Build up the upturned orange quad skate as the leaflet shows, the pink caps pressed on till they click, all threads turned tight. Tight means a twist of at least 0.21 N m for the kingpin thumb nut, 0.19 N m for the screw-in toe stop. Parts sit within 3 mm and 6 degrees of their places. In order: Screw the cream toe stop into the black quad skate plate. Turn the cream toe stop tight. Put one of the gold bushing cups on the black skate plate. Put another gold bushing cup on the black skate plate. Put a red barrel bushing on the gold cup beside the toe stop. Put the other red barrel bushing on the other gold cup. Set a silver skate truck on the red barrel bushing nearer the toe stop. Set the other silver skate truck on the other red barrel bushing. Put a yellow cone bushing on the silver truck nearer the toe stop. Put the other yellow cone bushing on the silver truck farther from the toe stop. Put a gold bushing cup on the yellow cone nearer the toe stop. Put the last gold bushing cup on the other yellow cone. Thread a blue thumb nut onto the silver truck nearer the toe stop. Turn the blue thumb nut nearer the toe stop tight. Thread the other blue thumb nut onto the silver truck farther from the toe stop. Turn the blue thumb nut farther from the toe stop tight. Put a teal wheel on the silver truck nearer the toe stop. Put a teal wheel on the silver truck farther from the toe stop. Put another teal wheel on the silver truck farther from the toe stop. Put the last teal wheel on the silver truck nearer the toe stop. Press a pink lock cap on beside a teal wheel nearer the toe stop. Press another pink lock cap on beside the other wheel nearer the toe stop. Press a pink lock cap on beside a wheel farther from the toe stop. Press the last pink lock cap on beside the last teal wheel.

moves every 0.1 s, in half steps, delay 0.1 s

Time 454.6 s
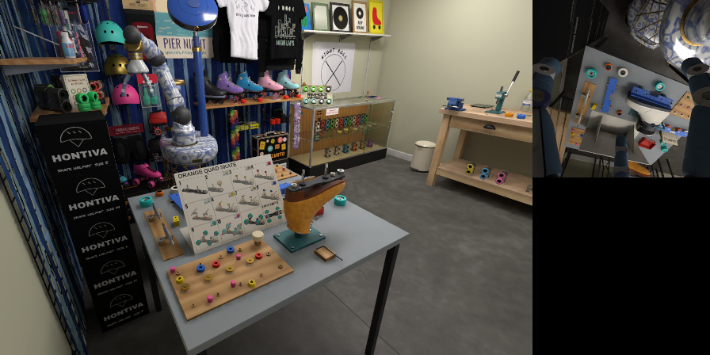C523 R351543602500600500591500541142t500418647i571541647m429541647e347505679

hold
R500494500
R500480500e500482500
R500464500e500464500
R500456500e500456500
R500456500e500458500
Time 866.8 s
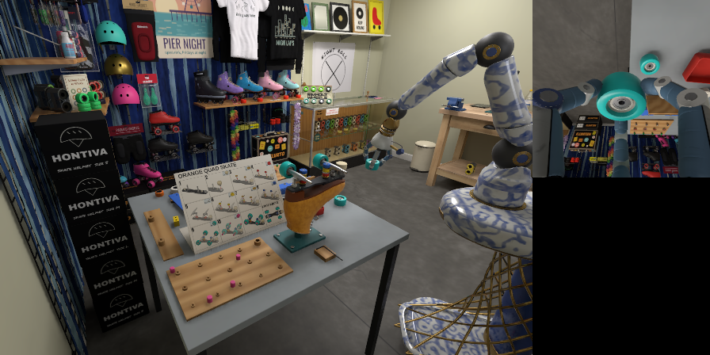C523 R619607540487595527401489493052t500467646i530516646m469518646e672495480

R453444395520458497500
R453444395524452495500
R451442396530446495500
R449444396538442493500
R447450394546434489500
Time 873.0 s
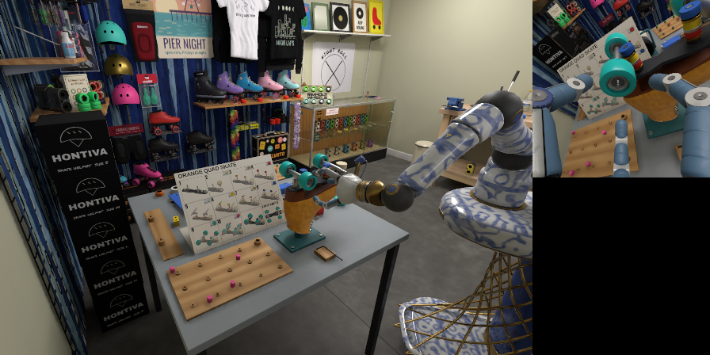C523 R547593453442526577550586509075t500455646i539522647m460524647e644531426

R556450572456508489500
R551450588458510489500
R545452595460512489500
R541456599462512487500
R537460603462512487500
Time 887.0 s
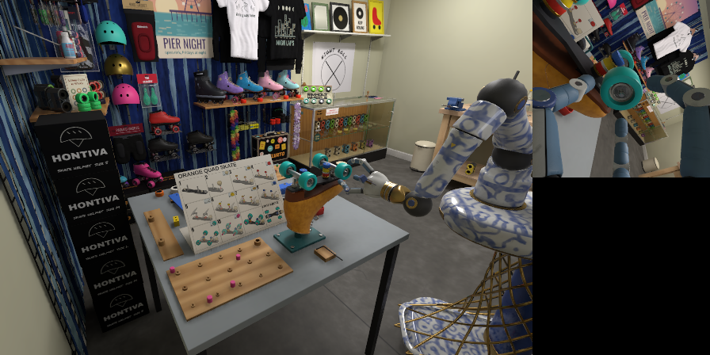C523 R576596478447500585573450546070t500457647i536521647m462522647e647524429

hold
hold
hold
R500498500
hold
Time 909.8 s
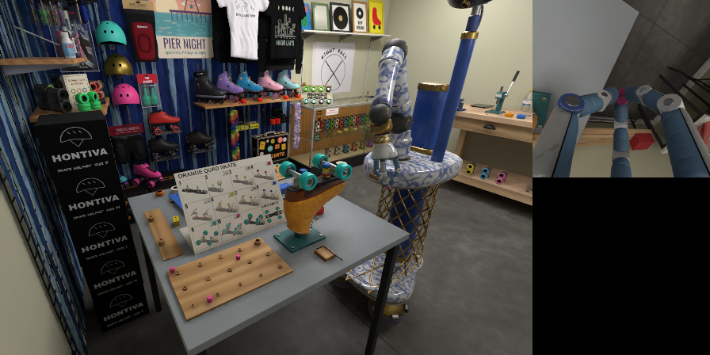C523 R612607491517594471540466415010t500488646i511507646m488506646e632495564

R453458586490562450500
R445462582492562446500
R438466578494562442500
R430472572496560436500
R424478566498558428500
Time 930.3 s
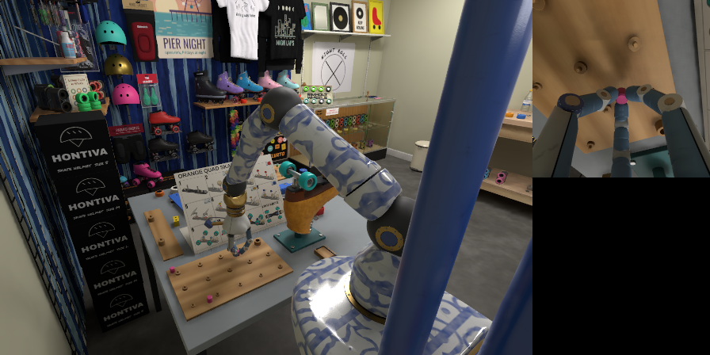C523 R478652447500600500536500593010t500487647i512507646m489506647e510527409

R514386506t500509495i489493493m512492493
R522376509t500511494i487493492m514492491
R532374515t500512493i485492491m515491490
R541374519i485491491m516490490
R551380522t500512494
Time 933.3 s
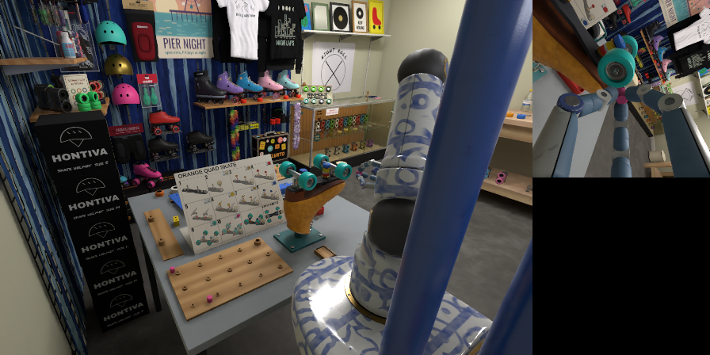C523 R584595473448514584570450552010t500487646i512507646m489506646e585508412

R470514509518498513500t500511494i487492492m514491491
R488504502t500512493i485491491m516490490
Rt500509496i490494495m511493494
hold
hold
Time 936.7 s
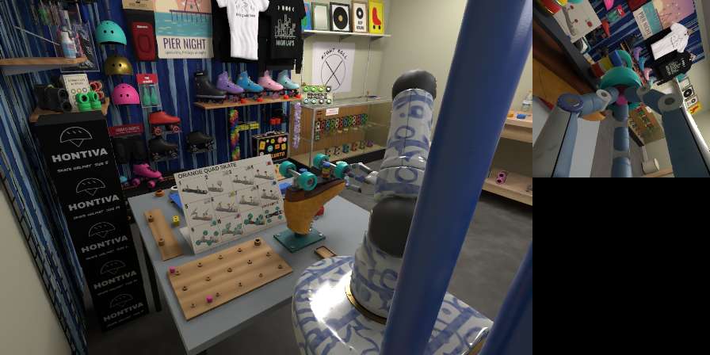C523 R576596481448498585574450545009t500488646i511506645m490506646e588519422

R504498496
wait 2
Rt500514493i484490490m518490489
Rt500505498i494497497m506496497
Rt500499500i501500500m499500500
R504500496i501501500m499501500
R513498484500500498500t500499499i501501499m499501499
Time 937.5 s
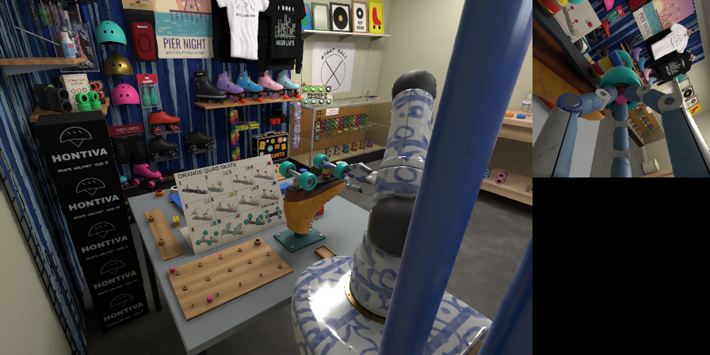C523 R576596480447498585574450545011t500486647i512506646m488506647e588519422

R525496471502500490500t500499499i502501499m499501499
R549482472505498462500t500495500i505503500m494504500
R565464482506494434500t500494500i505503501m493504500
R564448498509488416500
R554438512509482408500i502502501
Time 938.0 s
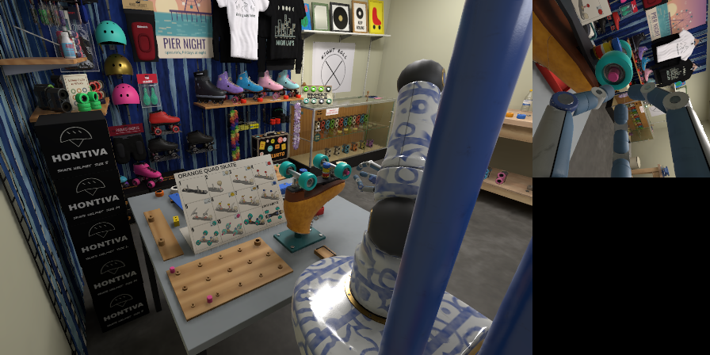C523 R586592474447511584557431545022t500481646i517509646m484509646e587511415

R531436521509476406500t500499500
R507436520509468406500
R478440515507460406500
R454446507503454408500
R430454498501448416500
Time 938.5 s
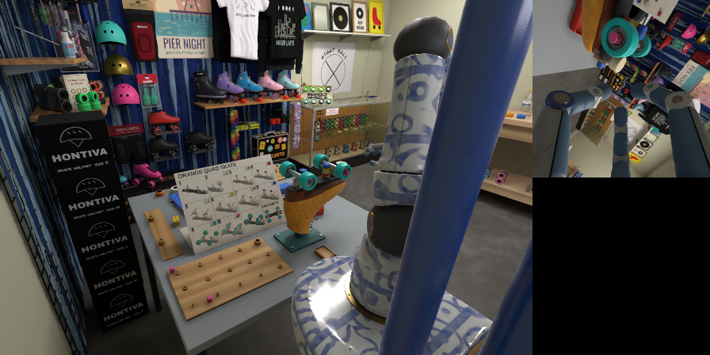C523 R592577478453551572471414542027t500479646i518511647m481511646e572494392

R412464491500444424500
R395476483496444432500
R383484478494444440500
R379490474492446448500
R375500468491448454500
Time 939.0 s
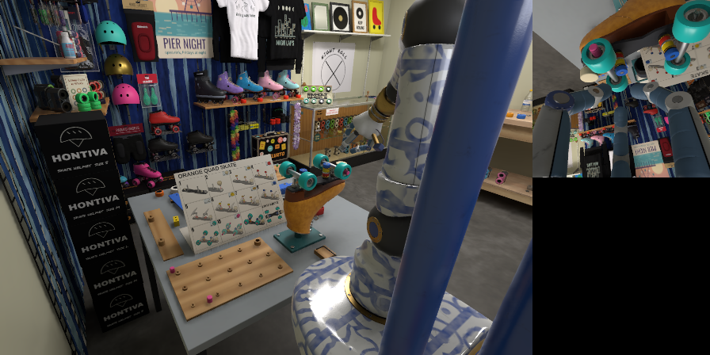C523 R567569475469581549409459510027t500479646i518511647m481511646e566489371

R373506464489452462500
R373512464489454466500
R375516462489456472500
R375520460487460476500
R377524460487462480500
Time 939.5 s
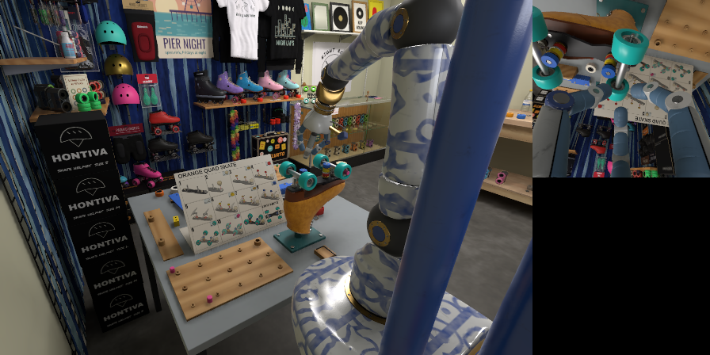C523 R533571466482594529405491470027t500479646i518511647m481511646e561489372

R377528462489464482500
R377532460489468484500
R379536458490470486500
R381538460490472490500
R383542460490472490500
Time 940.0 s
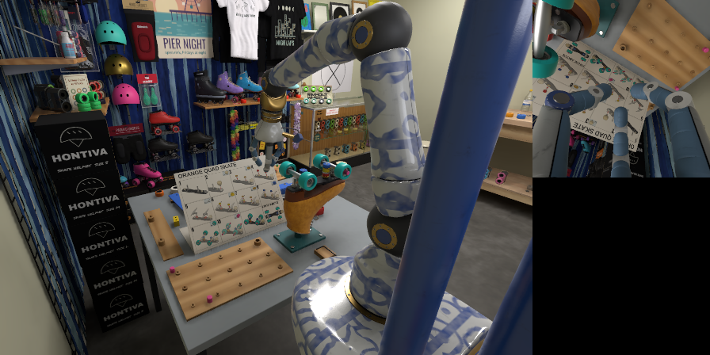C523 R499579456492599514419502442027t500479646i518511647m481511646e547492383

R385548458490474492500
R385552458490476492500
R389556460492478494500
R393560461492482496500
R395566459494486498500
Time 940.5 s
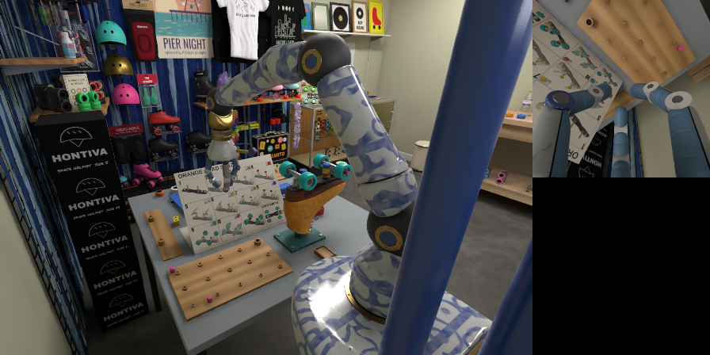C523 R467593446499600504435502424027t500479646i518511647m481511646e526504394

R399572461496490500500e420566509
R405580463
R409588465500498502500
R419596471
R429604474
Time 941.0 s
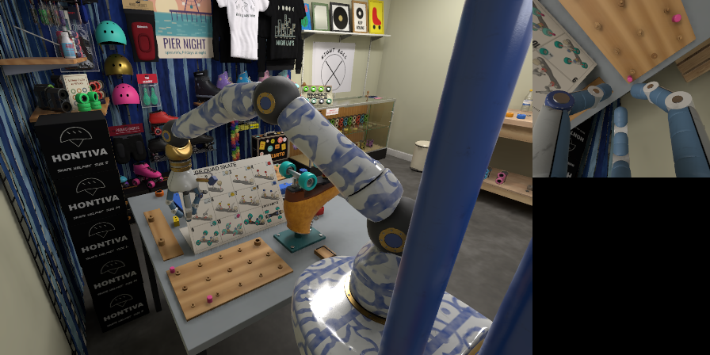C523 R439613436501600500442500419027t500479646i518511647m481511646e505523398

R445610480
R460610485
R478590493
R490566498
R498534502
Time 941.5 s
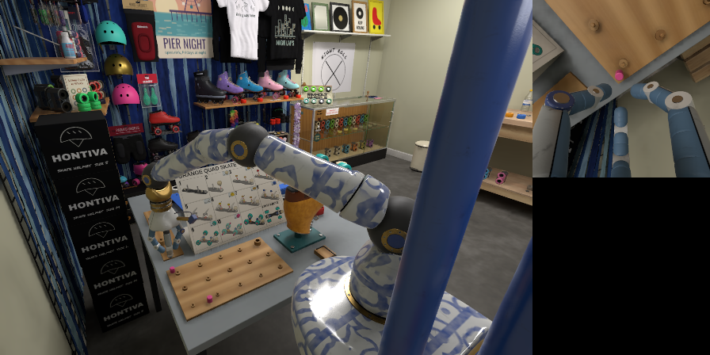C523 R426641431501600500442500418027t500479646i518511647m481511646e492546399

hold
hold
hold
hold
hold
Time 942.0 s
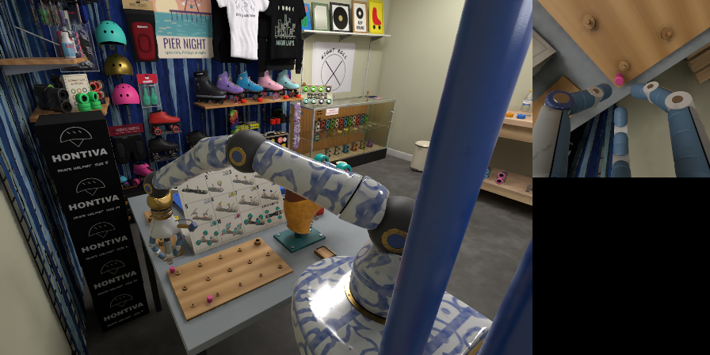C523 R425646431500600500442500419027t500479646i518511647m481511646e491549399

R502522504
R502546506
R502550504
R502540500
R500528500
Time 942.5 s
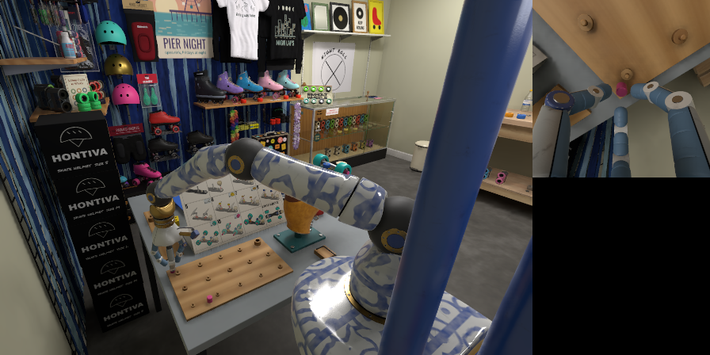C523 R426654432500600500442500419027t500479646i518511647m481511646e490554400

R500520500
hold
hold
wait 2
Rt500502500i498498500m502499500
Rt500504500i496497500m504498500
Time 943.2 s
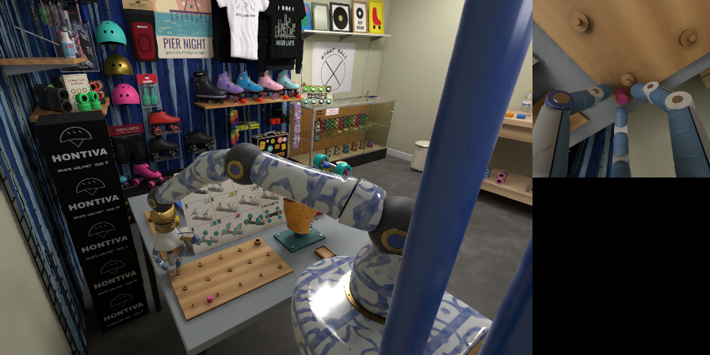C523 R426658432500600500442500419027t500479646i518511647m481511646e490556400

hold
Rt500504500i495498500m504498500
Rt500504500i495498500m504498500
Rt500504500i495498500m504498500
Rt500504500i495497500m504498500
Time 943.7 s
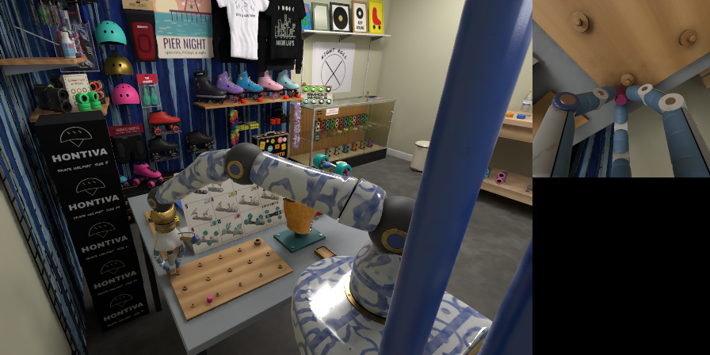C523 R426658432500600500442500419015t500485646i512508647m486508647e490556400

Rt500502501i500499500m500501500
Rt500503498i493496496m506497497
Rt500508495i487493492m512493493
R500498500t500512493i483490489m517490490
R500484500i484491490
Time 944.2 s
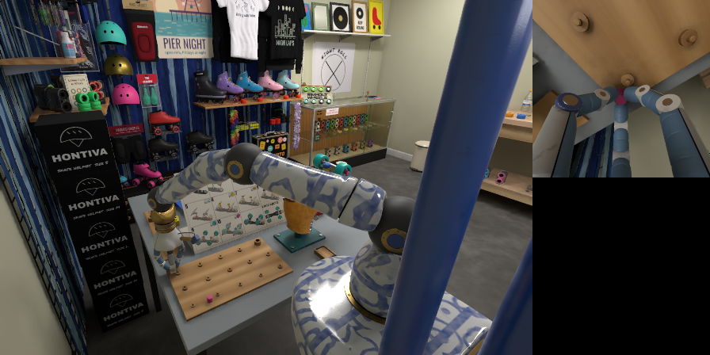C523 R426658432500600500442500419010t500487646i510506646m488507646e490556400

R502464500502500500500
R504440500510492500500m515492491
R508420498522482497500
R516408497542470493500
R522406499558458488500
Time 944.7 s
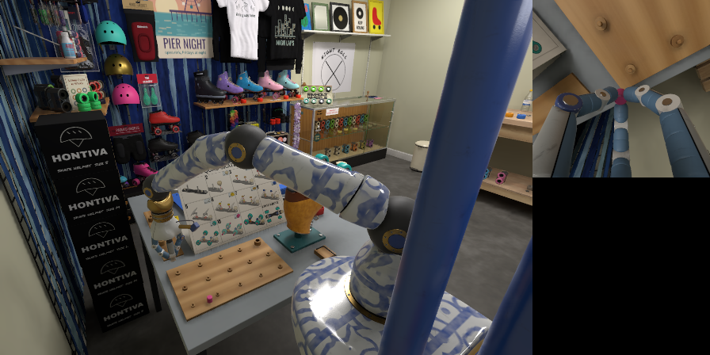C523 R427643432501599512450511414010t500487646i510506646m488507646e491545396

R528414501564454484500e506424380
R532426507565454478500e504450376
R542432515563460474500e508466388
R555436520557468474500e513474406
R555452520539480479500e514478436
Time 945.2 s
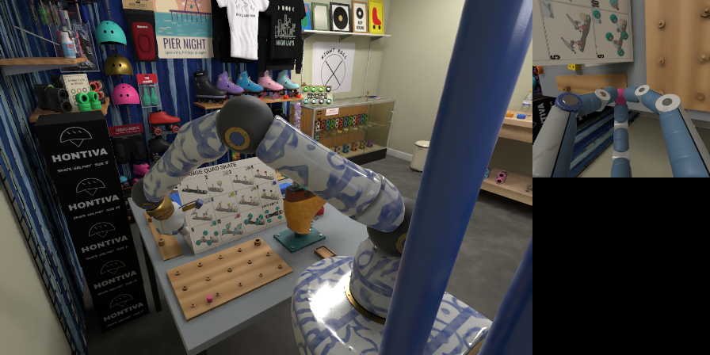C523 R437622435503577564492564423010t500487646i510506646m488507646e493526367

R545468517524488487500
R524486511
R508496504
R502500502502502498500
hold
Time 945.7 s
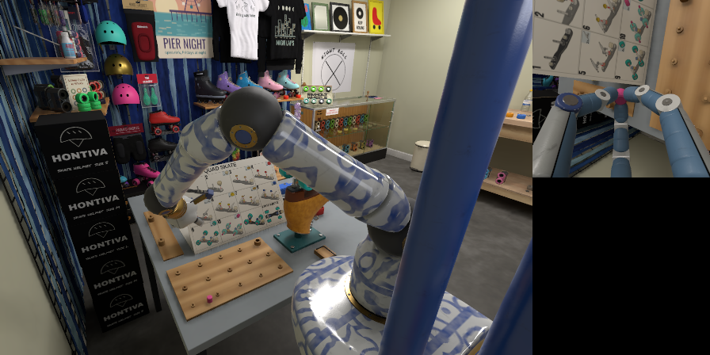C523 R444616438503567574503574433010t500487646i510506646m488507646e496522358

Ri484492490m514491491
hold
B499497501
B496491502
B493484503
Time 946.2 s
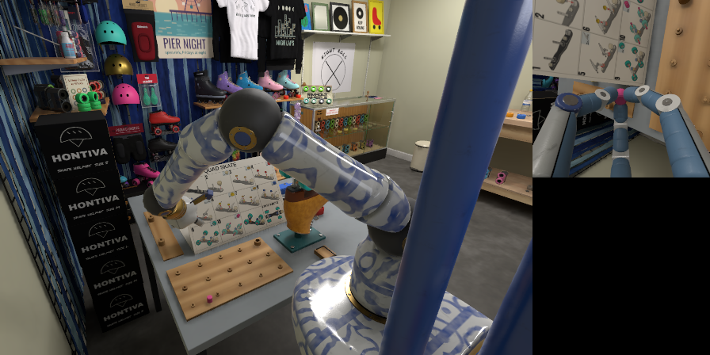C523 R445616438504566575503575433010t500487646i510506646m488506646e496523358

B490478505
B488473506
R500498500 B485467507
B483462508
B482458510
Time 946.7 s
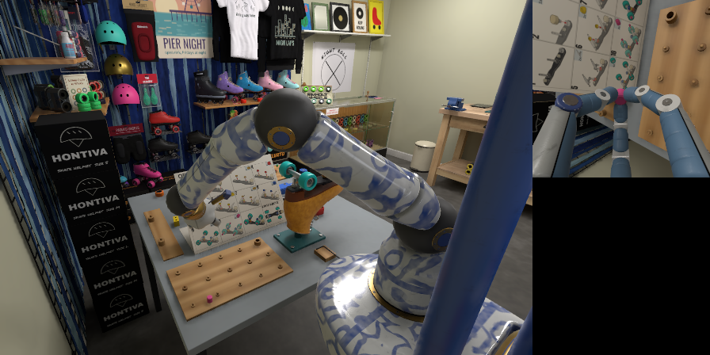C523 R459616438502566575505575434010t500487646i510506646m488506646e509523359

B481455510
B479452511
B478450511
B478449511
B478449511
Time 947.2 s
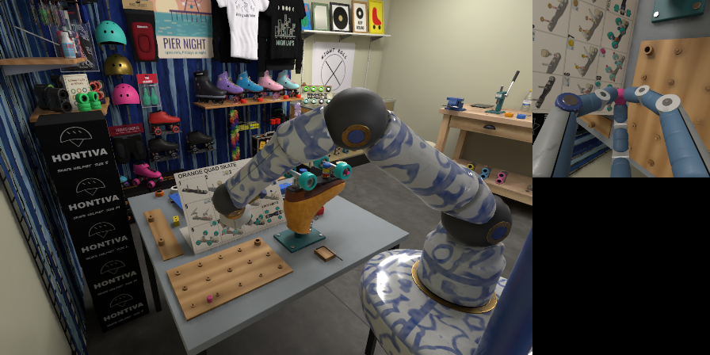C523 R483615439499566575507575434010t500487646i510506646m488506646e536523361

B478449512
B478450512
B479452511
B480456510
B482459509
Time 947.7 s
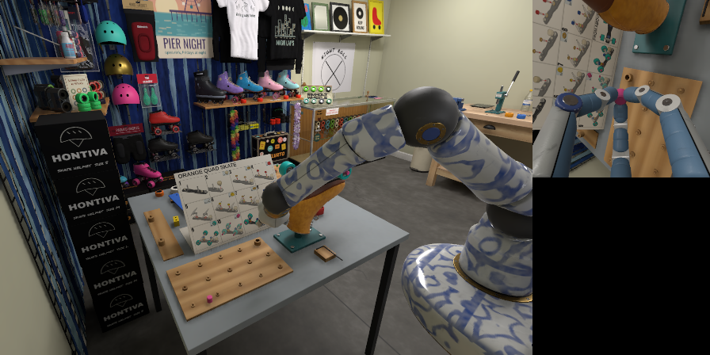C523 R508616440496566575510575434010t500487646i510506646m488506646e565523365

B484464508
B486468507
B488474506
B491480504
Ri485492491 B494486503
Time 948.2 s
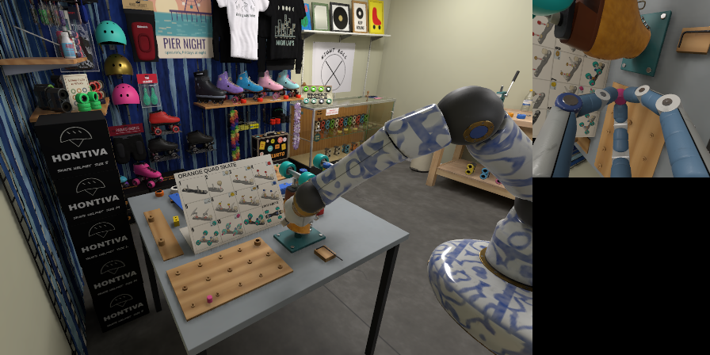C523 R525615441494566574512575434010t500487646i510506646m488506646e585523368

B497492502
hold
hold
hold
hold
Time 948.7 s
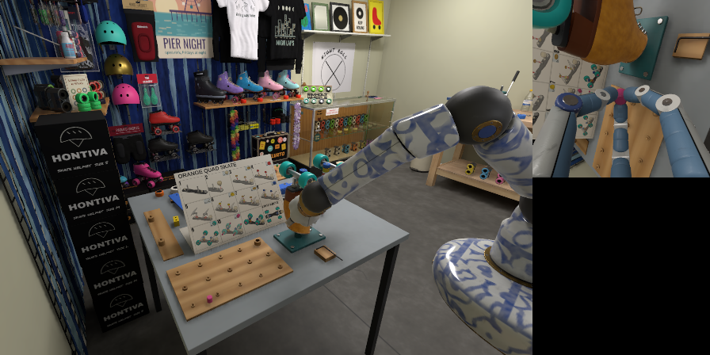C523 R527616442494566574512575435010t500487646i510506646m488506646e589523369

R512490494502496498500
R524478487506492498500
R533456479512484494500
R533434473518476487500
R523414477531462479500
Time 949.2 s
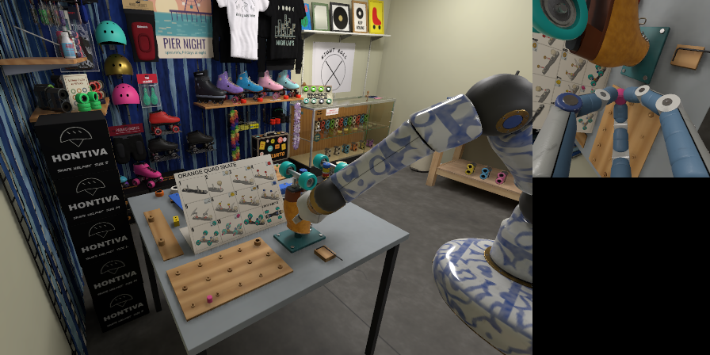C523 R532609438489562577521578441010t500487646i510506646m488506646e594518365

R514406488547448472500
R512426502555446468500
R513452516557452468500
R517480527555462470500
R525502533553468472500
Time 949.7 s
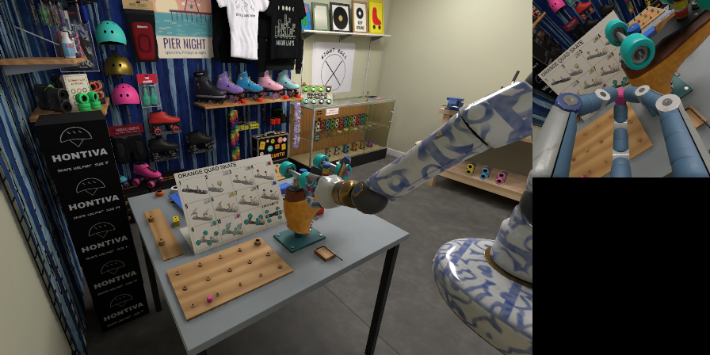C523 R536589438465533588560580494010t500487646i510506646m488506646e606511353

R533522541553472472500
R538534547551474474500
R531538543545480479500
R523534535537486483500
R513518522522492489500
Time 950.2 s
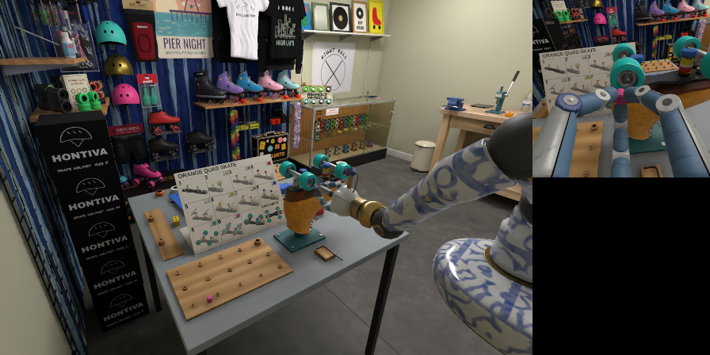C523 R544596449450504586573555540010t500487646i510506646m488506646e594529345

R504506508
hold
hold
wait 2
R500498500
R500496500
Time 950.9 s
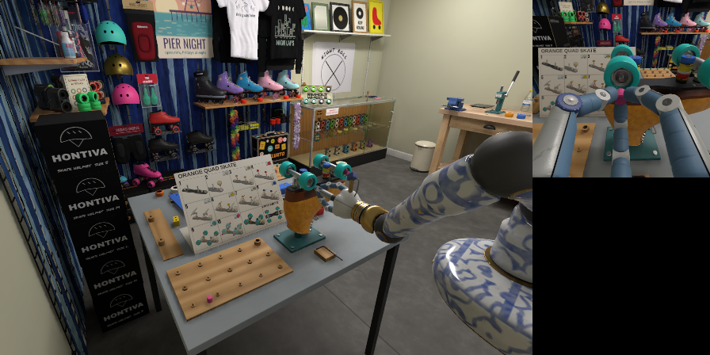C523 R545597450448501585574550545010t500487646i510506646m488506646e590535345

hold
hold
hold
R494492514
R487486526502500500500
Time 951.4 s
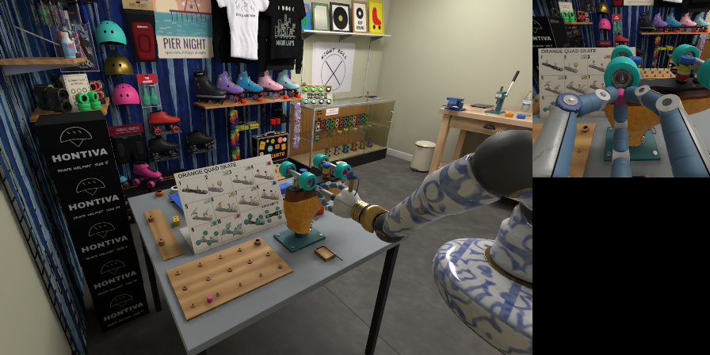C523 R545596451448501585574550545010t500487646i510506646m488506646e590535345

R487490524
R490498514
R494502510
R496504508
R496504506
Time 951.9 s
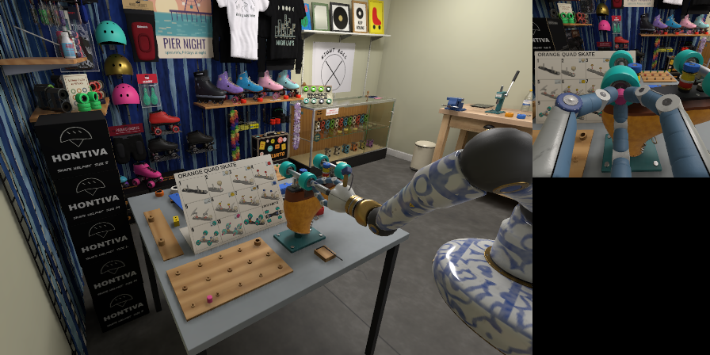C523 R542595456448500585574550545010t500487646i510506646m488506646e588535349

R496502506
hold
R498500504
hold
hold
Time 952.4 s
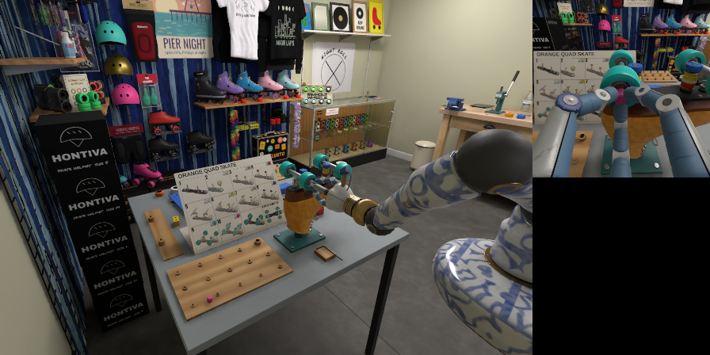C523 R542596457448500585574550545010t500487646i510506646m488506646e587536350

Rt500512494i486492492m515492491
hold
hold
hold
hold
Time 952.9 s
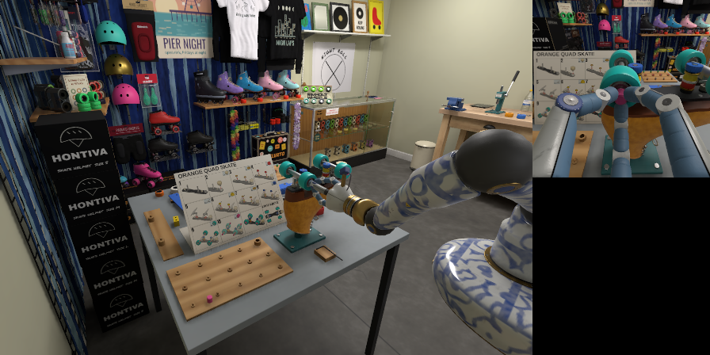C523 R542596457448500585574550545010t500487646i510506646m488507646e587536350

hold
hold
R498500504t500516490i480489486m520488486
R496500508t500517490i478488485m521487485
R494500510e496506500
R494500512
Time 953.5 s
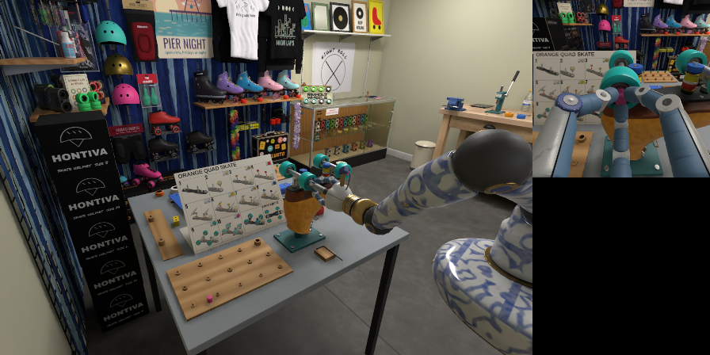C523 R541596458448500585574550545009t500488645i510506646m488506646e586536350

R494500510
R494500512
R494500512
hold
hold
R498500506
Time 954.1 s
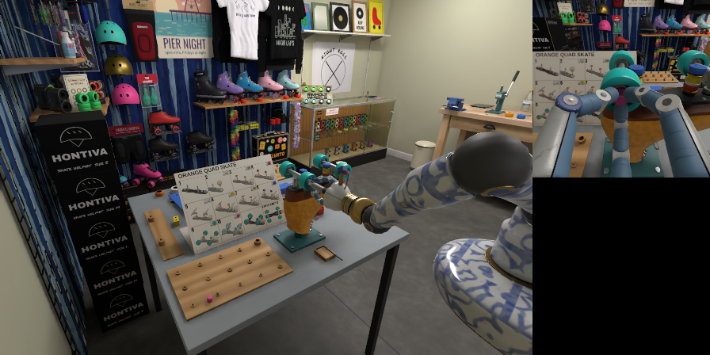C523 R540595459448500585574550546009t500488645i510506646m488506645e586537351

R502500502
R504500498
R506500496
hold
hold
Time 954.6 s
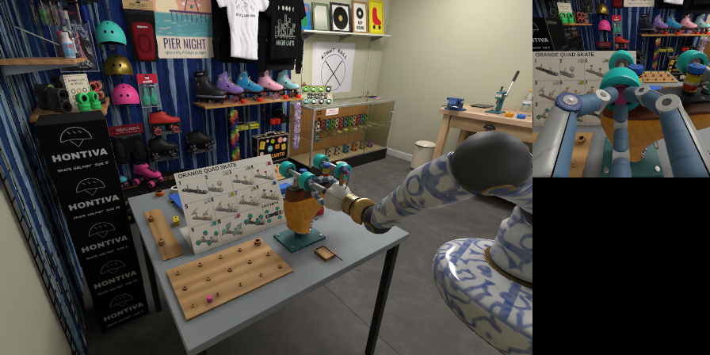C523 R541596459448500585574550545009t500487645i510505646m488506645e586537350

hold
Rt500514493i483491490m516491490
R502500498t500505498i494497497m506497497
Rt500499500i501500500m499500500
R504500494t500499500i501501500m499500500
R509502482496498496500t500498499i501501499m499501499
R509504464494498492500t500498499i501501499m498501499
R482514445485494476500t500495500i505503499m495503500
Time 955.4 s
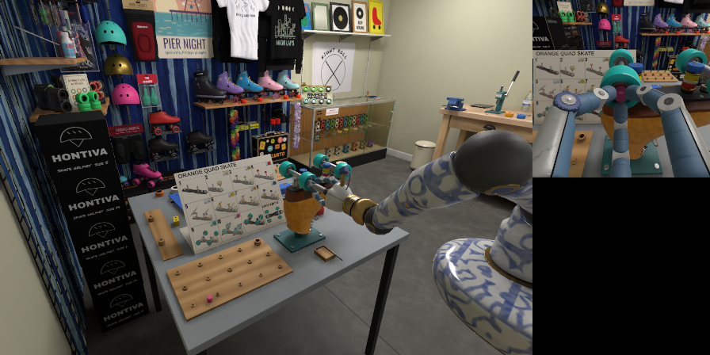C523 R542596457447501585574549545013t500485646i512507647m487507646e587535349

R452526428475486461500i506504500m495503501
R443530410466480449500t500496501m496503501e562424496
R447530396460476443500i503502501e564430496
R458528385460472443500e556442500
R466526389462470449500e540462501
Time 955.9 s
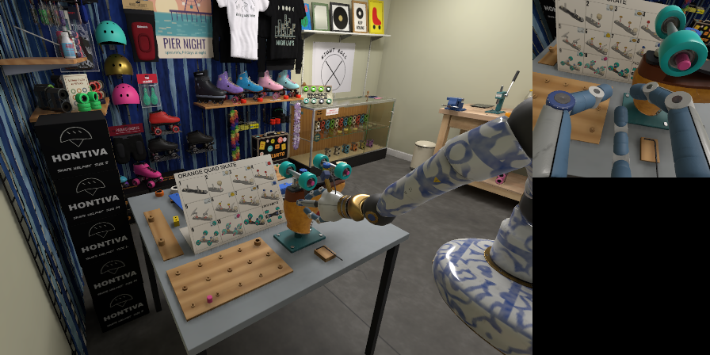C523 R530604436444542572583532545026t500479646i518510646m482510646e601520346

R467526417473478465500
R468524451485488480500
R477516479492494492500
hold
hold
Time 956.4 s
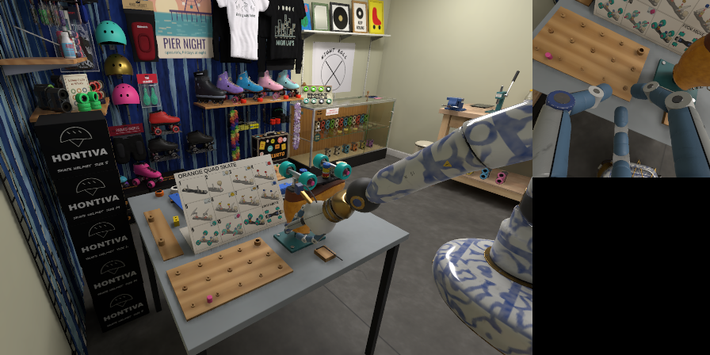C523 R522611416449570551582520554027t500479646i518511647m481511646e604517344

hold
B501501500
B505507496
R500500500 B513517488
B523529480
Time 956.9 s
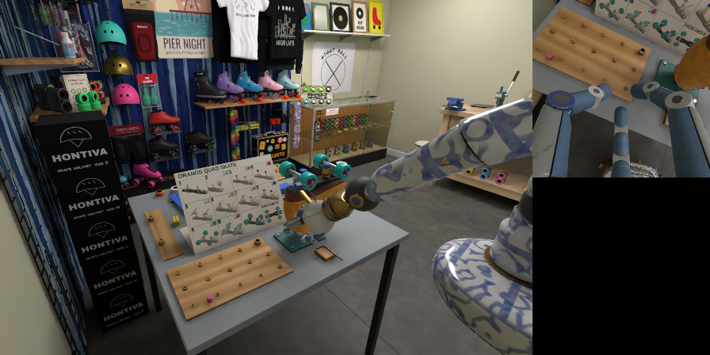C523 R521610417449570551582521554027t500479646i518511647m481511646e603517345

B531538474
B535542471
B535543470
B532540472
B527533477
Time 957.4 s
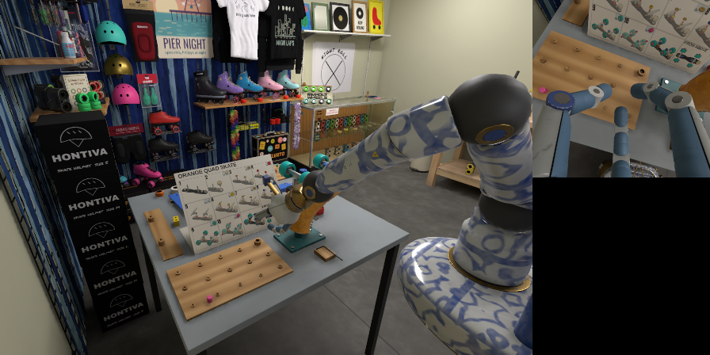C523 R500611430454570555587521546027t500479646i518511647m481511646e575517351

B519524484
B509512492
hold
hold
hold
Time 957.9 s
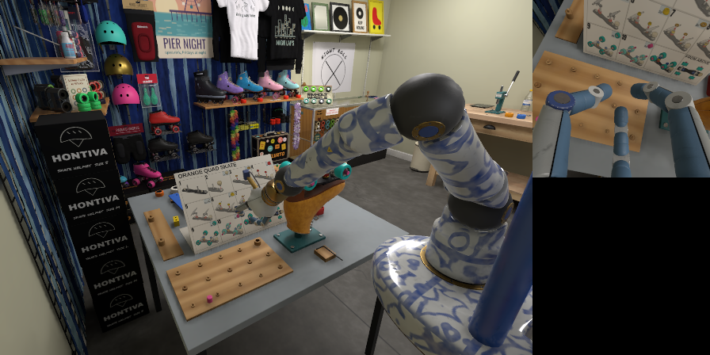C523 R489611438457570558589520541027t500479646i518511647m481511646e560517355

hold
hold
hold
R490510494493486480500
R480524485487470458500
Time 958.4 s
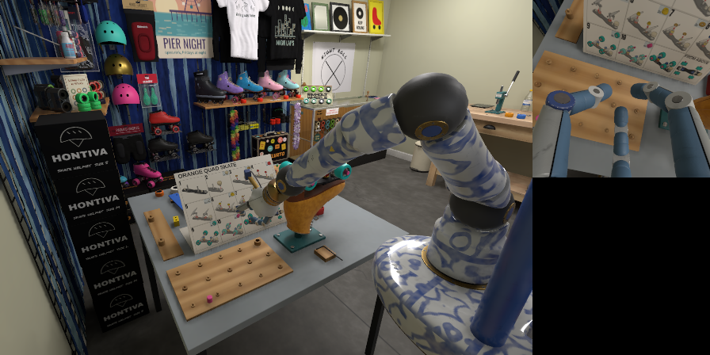C523 R490611438457570558589521541027t500479646i518511647m481511646e560517355

R467536471482460447500e463520537
R454546451478452445500e451538540
R444552432474450449500
R437554420475452457500
R437556414475458465500t500499500
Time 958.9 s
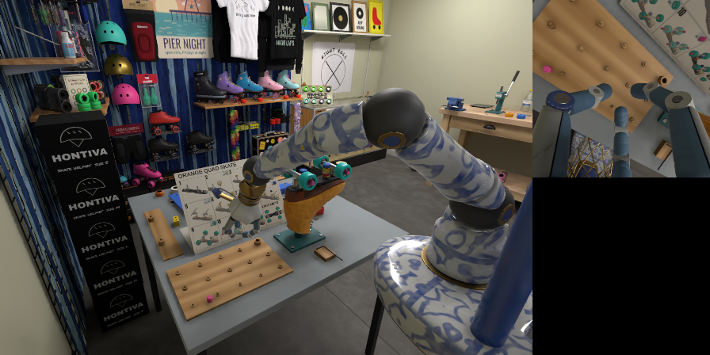C523 R480622427478593530570494571027t500479646i518511647m481511646e550525365

R439560412475462473500e445588528
R445566420475466479500e451596526
R454570429477472483500e457596535
R468564453484480489500
R483552477490486494500
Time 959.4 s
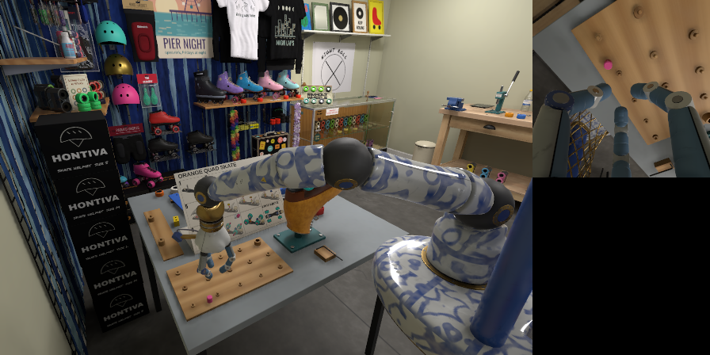C523 R464639405498600505541496591027t500478646i518511647m481511646e537548374

R494530490494494498500
hold
hold
hold
R494522502
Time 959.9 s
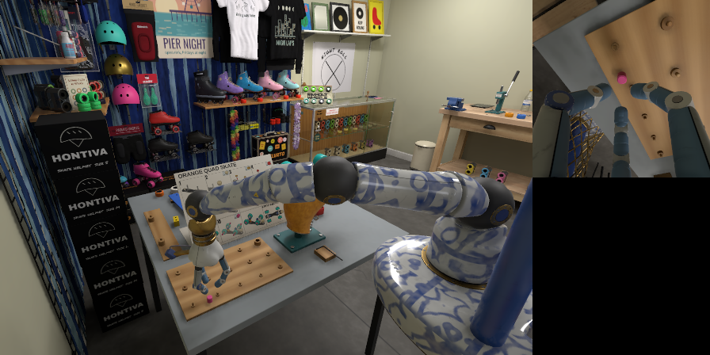C523 R462646402501600500535500594027t500478646i518511647m481511646e534556377

R492542502
R494546502
R498538500
R500528500
R500520500
